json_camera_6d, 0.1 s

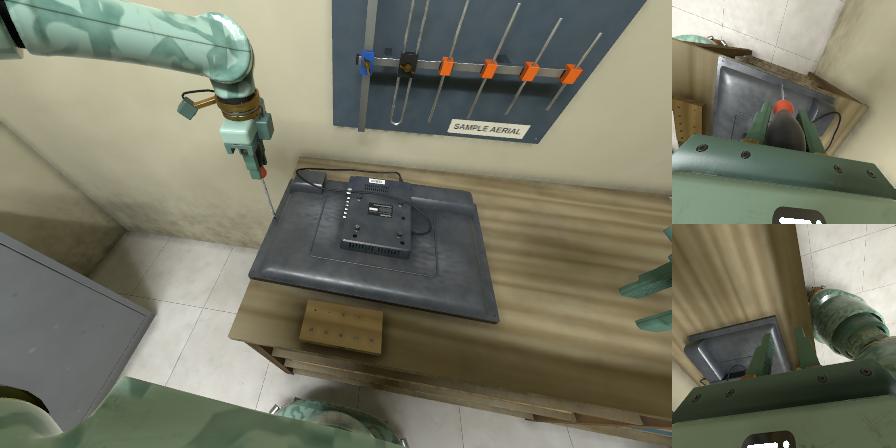R 370 98 293, -1 61 79, -20 78 -60, 30. L -164 -122 519, -2 59 81, 6 -81 59, 35. Base. Head 11 53. Camera 1261, 0 -60 -80
{"right": {"position": [0.370, 0.098, 0.293], "rotation": [0.980, 0.161, -0.114, -0.197, 0.778, -0.597], "gripper": 0.030}, "left": {"position": [-0.164, -0.122, 0.519], "rotation": [-0.998, -0.066, 0.020, 0.065, -0.808, 0.586], "gripper": 0.035}, "base": [0.000, 0.000, 0.000], "head": [0.200, 0.921]}

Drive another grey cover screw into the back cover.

{"right": {"position": [0.370, 0.098, 0.293], "rotation": [0.980, 0.161, -0.114, -0.197, 0.778, -0.597], "gripper": 0.030}, "left": {"position": [-0.164, -0.120, 0.522], "rotation": [-0.998, -0.067, 0.019, 0.065, -0.807, 0.587], "gripper": 0.000}, "base": [0.000, 0.000, 0.000], "head": [0.200, 0.921]}
